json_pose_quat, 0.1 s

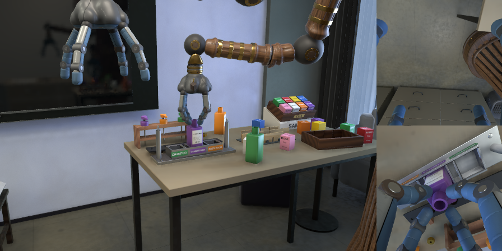R 598 -212 148, 1 0 -100, 90 -43 1, 38, tips 0 -28 179, 29 0 179, 0 29 179, -28 0 178. L 651 265 360, 0 0 -100, 13 -99 0, 195, tips 0 110 179, 110 0 179, 0 -110 179, -110 0 179. Base. Camera 154 909 418, 38 -90 -24, -92 -39 0
{"right": {"position": [0.598, -0.212, 0.148], "rotation": [0.002, 0.847, 0.532, 0.002], "gripper": 0.038, "thumb": [0.000, -0.028, 0.179], "index": [0.029, 0.000, 0.179], "middle": [0.000, 0.029, 0.179], "ring": [-0.028, 0.000, 0.178]}, "left": {"position": [0.651, 0.265, 0.360], "rotation": [0.001, 0.998, 0.065, 0.001], "gripper": 0.195, "thumb": [0.000, 0.110, 0.179], "index": [0.110, 0.000, 0.179], "middle": [0.000, -0.110, 0.179], "ring": [-0.110, 0.000, 0.179]}, "base": [0.000, 0.000, 0.000]}

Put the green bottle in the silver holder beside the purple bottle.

{"right": {"position": [0.599, -0.212, 0.156], "thumb": [0.000, -0.029, 0.179], "ring": [-0.028, 0.000, 0.179]}}
